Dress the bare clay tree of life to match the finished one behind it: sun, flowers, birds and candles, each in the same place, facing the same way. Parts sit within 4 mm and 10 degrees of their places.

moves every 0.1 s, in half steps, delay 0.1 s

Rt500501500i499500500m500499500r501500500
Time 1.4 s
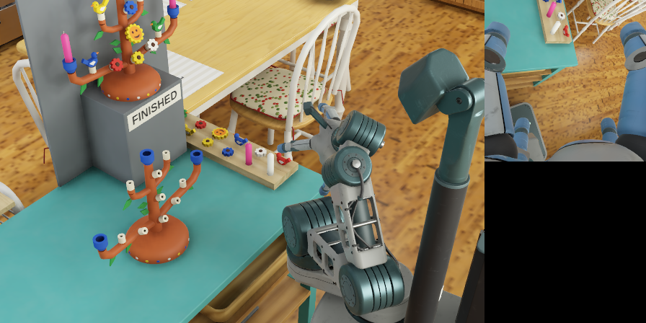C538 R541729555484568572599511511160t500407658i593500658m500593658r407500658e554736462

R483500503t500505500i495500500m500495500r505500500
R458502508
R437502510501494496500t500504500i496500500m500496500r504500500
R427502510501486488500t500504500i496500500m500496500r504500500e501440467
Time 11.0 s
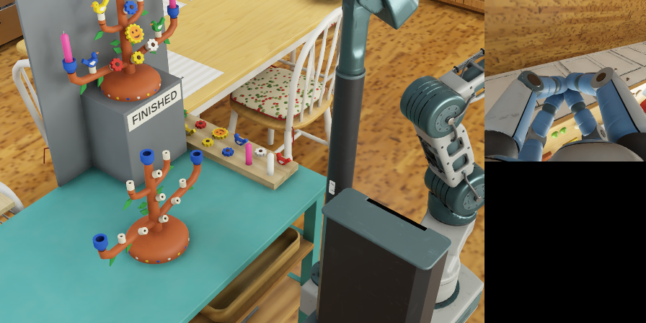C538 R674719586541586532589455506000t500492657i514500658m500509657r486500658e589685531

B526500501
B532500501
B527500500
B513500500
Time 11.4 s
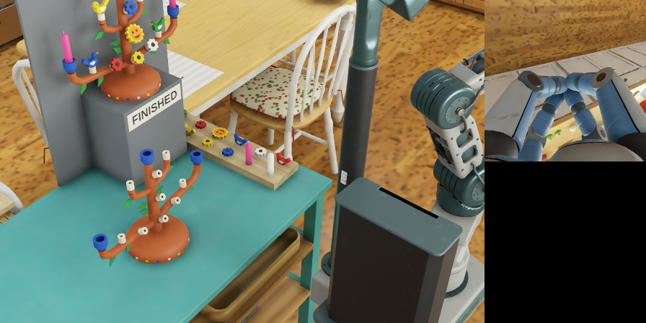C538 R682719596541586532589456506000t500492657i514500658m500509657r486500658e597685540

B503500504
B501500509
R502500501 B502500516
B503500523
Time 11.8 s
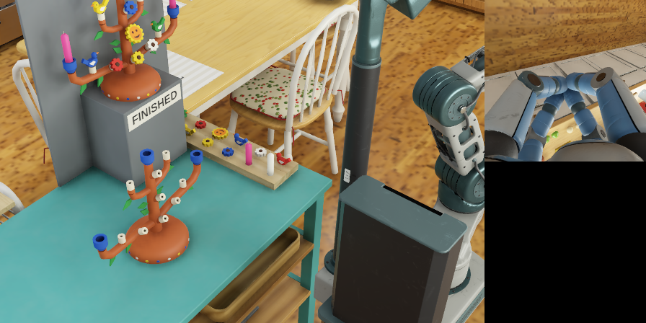C538 R681719599540586533589456508000t500492657i514500658m500509657r486500658e597685541

B504500530
R497498501500498500500 B506500535
R499500502 B507500540
B507500546
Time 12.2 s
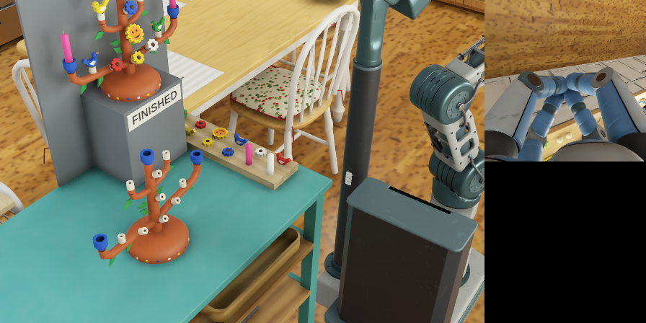C538 R672719609536586537588456518000t500492657i514500658m500509657r486500658e595685542

B508500551
B509501556
Rr505500497 B510501561
R499500502 B511501565
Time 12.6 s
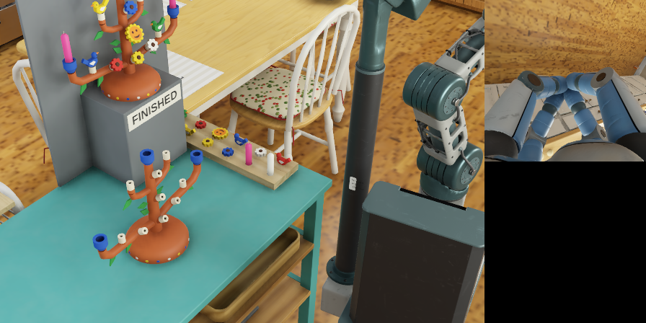C538 R656719624529586543583456533000t500492657i514500658m500509657r486500658e591685545

Rt500502499 B511501568
B511501572
B512501575
B513501578
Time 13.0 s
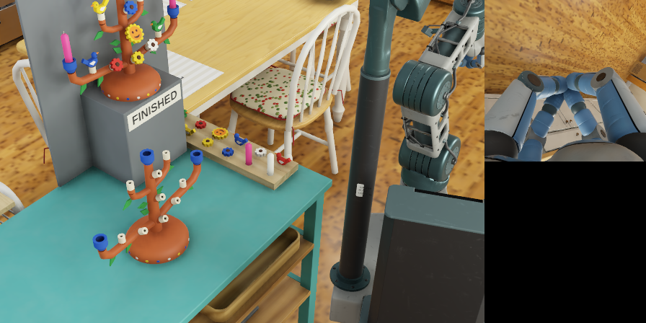C538 R631719639519586548574456550000t500492657i514500658m500509657r486500658e586685548

Rt500499500i499500500m500497500r501500500 B513501580
R498500499r500500501 B513501581
Rr501500500 B513501582
B513501583
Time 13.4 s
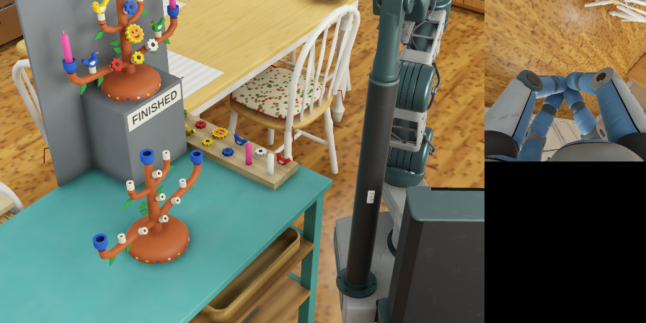C538 R600719649506586551559456567000t500491657i515500659m500509658r485500659e579685550

Ri497500499m500497499r503500499 B514501584
Rt500497500i501500499r498500499 B514501583
Rt500499499i497500497m500493497r503500497 B513501582
B513501580
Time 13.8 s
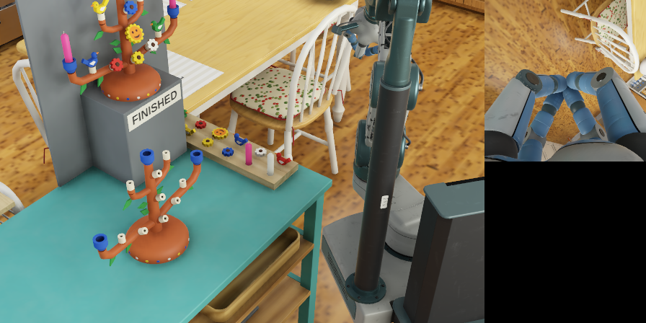C538 R566719651493586551540456580000t500489657i515500658m500507658r484500658e572685550

Rt500504497i492500495m500490494r508500495 B513501578
Rt500507496i489500493m500487492r511500493 B512501576
Rt500504498i493500496m500491495r507500496 B511501573
Rt500501500i498500499m500496498r502500499 B511501569
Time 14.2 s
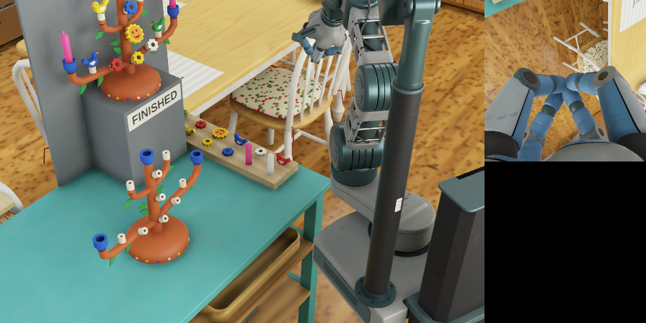C538 R536719645481586548520456587000t500490656i514500656m500505657r486500656e565685548

B511501565
Rt500501500r502500499 B510501561
R502500501 B509501557
B508501552
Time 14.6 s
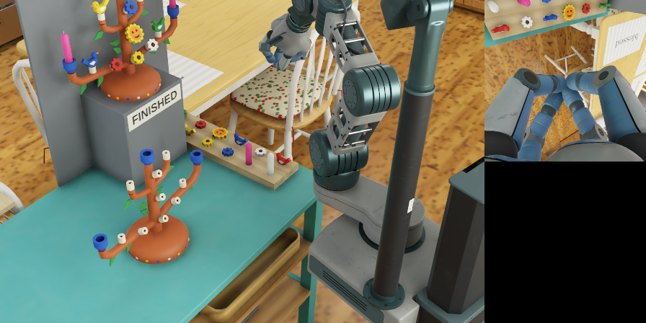C538 R513719635473586544503456590000t500489656i515500657m500506657r485500657e560685545

B508501547
B507501541
B506501535
B504501529
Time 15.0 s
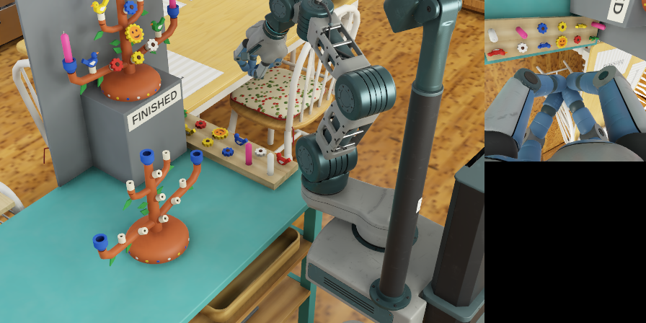C538 R499719626467586540491456589000t500489656i515500657m500506657r485500657e557685543

B503501524
R502500501t500502500 B503501518
B502501511
R501500503t500502499
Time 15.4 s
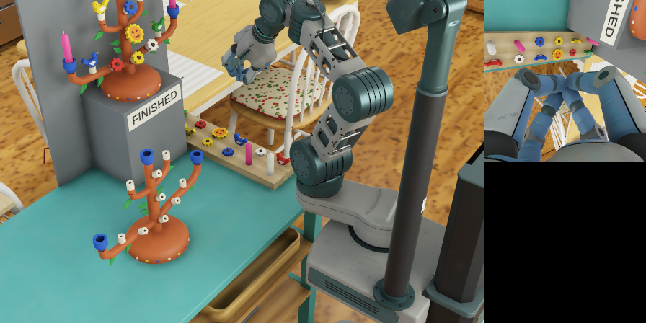C538 R493719622465586538486456589000t500490657i515500657m500506658r485500657e556685542

hold
Rt500502499
hold
hold
R491518506502492497500 B500500500
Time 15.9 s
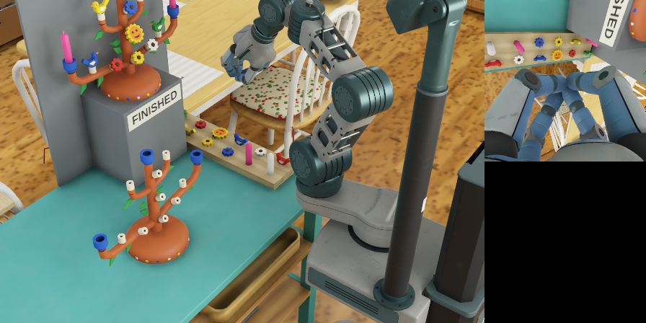C538 R493719622465586538486456589000t500490657i515500657m500506658r485500657e556685542

R479538512506486492500
R472554520509478487500r503500499
R469560520511472484500
R471560521510470482500
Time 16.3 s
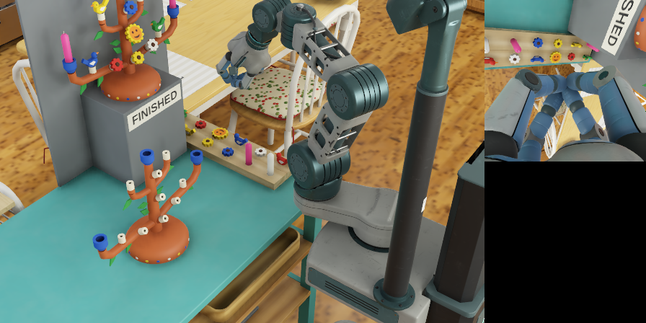C538 R489728625466586537472453584000t500490657i515500657m500506658r485500657e552682544

R470556518510468482500
R471552517511468484500
R473550518511468484500
R474550516511468484500
